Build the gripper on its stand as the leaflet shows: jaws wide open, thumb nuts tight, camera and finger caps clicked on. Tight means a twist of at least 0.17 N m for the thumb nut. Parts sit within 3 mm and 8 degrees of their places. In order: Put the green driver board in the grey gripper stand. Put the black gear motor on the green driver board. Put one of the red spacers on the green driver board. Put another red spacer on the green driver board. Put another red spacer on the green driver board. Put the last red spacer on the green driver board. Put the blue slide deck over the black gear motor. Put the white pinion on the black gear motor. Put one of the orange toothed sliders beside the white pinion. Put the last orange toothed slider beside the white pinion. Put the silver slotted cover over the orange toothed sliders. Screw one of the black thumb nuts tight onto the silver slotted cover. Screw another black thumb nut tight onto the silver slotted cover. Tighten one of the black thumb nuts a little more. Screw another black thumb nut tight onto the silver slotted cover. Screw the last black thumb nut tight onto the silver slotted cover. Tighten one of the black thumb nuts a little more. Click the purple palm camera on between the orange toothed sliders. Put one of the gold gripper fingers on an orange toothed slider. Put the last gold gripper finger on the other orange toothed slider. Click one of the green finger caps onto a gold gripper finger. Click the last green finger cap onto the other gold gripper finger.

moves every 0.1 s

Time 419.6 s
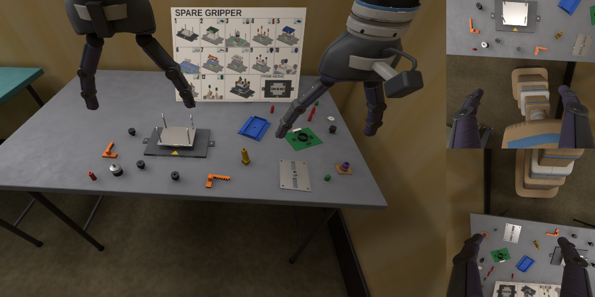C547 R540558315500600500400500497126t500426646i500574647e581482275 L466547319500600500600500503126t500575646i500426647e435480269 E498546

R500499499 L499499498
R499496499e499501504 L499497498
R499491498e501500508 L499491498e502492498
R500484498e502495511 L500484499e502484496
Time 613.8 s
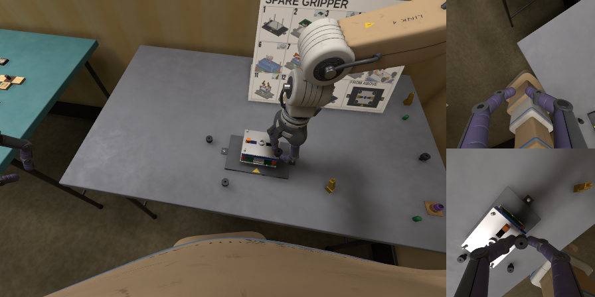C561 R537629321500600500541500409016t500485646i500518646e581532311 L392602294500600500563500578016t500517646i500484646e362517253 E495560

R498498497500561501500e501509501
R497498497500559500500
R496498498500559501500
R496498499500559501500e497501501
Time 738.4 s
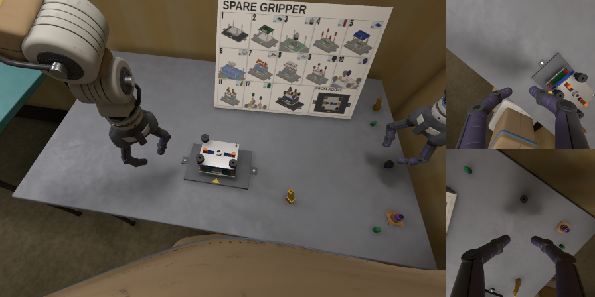C561 R613625318499600499538499408035t500474646i500526646e631530274 L452614309501600501579499561029t500523646i500478646e408514295 E495560

R532530509502465499500e498519506 L447488487500496501500
R530530508502467499500 L446489487500496500500
R526527507501470500500 L446489487499496500500e458492471
R519523506501477500500e494514510 L445488486499495500500e458494467
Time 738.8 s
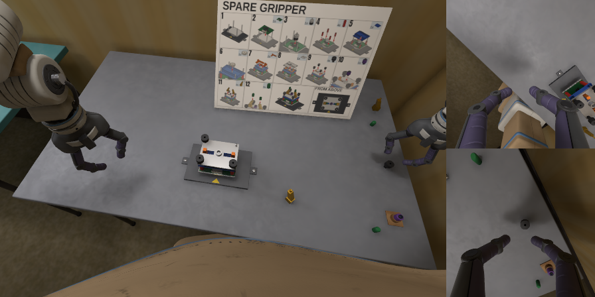C561 R626638322499600499576500435035t500474646i500526646e629537278 L430609305501600501575499566029t500523646i500478646e387511284 E495560

R510517503501487499500 L447488487499495501500e457504465
R503509500501495499500 L447488487499496501500
L447488487499496501500
L450489488500496501500
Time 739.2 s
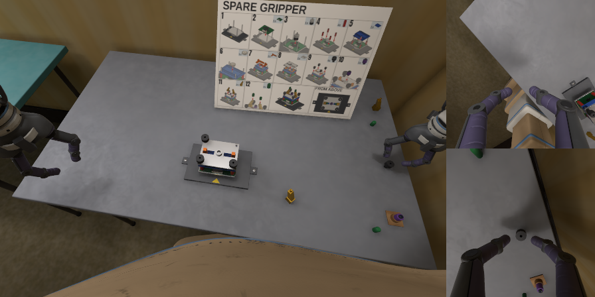C561 R629643323500600499583500445035t500474646i500526646e628540279 L408605300501600500571499571029t500523646i500478646e370513267 E495560

R499498499501500500500 L456490489500496501500
L466492492500497501500
L478494495500498501500
L488497497
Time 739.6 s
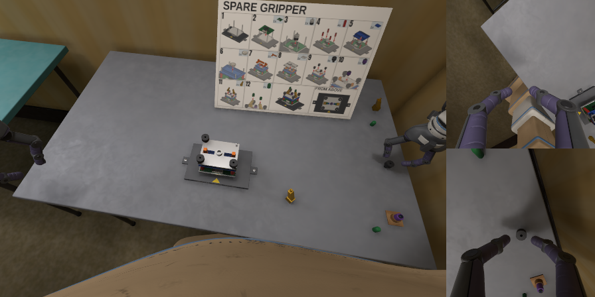C560 R629643323500600500583500445035t500474646i500526646e629540279 L394602297501600500568499574029t500523646i500478646e363515256 E495560

L495498498
R500499499
hold
hold
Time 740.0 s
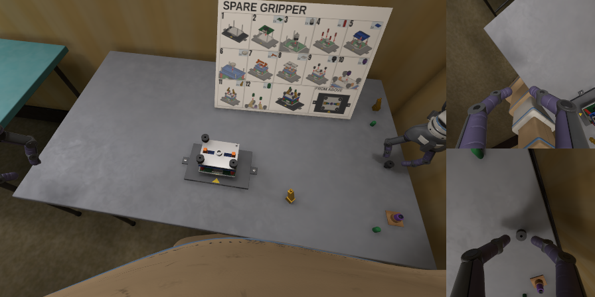C560 R629643323500600500583500445035t500474646i500526646e629540279 L393601296500600500567500574029t500523646i500478646e363516255 E495560

hold
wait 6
R499504498
R498510496
R498512496
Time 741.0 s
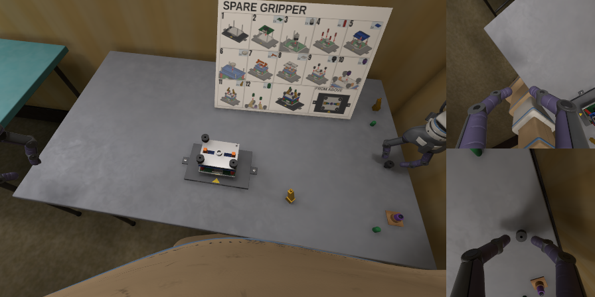C560 R629645322500600500583500445035t500474646i500526646e628541279 L393601296500600500567500574029t500523646i500478646e363516255 E495560

R499511497
R500509498
R500505499
R500502499
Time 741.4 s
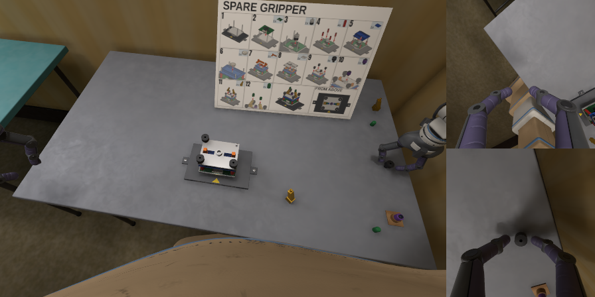C560 R629650322500600500583500445035t500474646i500526646e627543280 L393601296500600500567500574029t500523646i500478646e363516255 E495560

hold
hold
Rt500504500i500496500
hold
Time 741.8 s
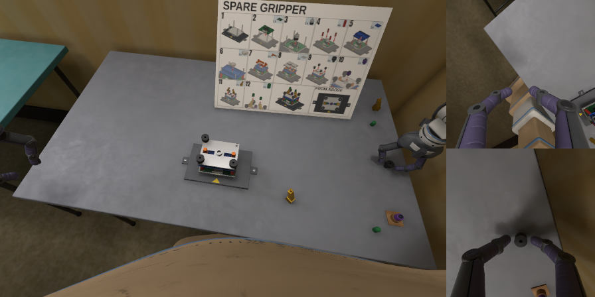C560 R629650322500600500583500445032t500476646i500524646e627543280 L393601296500600500567500574029t500523646i500478646e363516255 E495560

Ri500496500
Rt500504500i500496500
Ri500496500
Rt500504500i500496500
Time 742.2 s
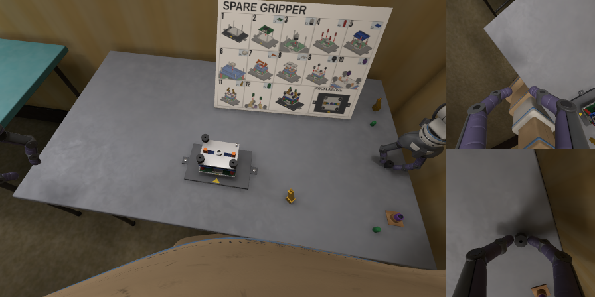C560 R629650322500600500583500445022t500481645i500519646e627543280 L393601296500600500567500574029t500523646i500478646e363516255 E495560

Rt500504500i500496500
Ri500496500
Rt500502499i500495498
Rt500508497i500485494
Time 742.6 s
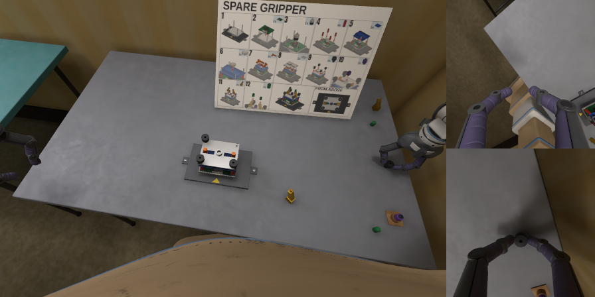C560 R629650322500600500583500445019t500482646i500517646e628543280 L393601296500600500567500574029t500523646i500478646e363516255 E495560

Rt500515493i500477489
Rt500516493i500477489
Rt500517493i500477490
hold
